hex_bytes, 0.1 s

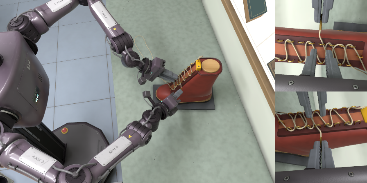R 103 920 532, 59 32 74, 50 -87 -3, 2. L 85 913 605, 86 48 -16, -49 87 3, 16. Base. Camera 1103, -7 86 51, 100 8 0

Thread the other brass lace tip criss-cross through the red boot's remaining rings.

80B8157E58527AA890FFF8197F67FF7FA8587FCDAE800800800
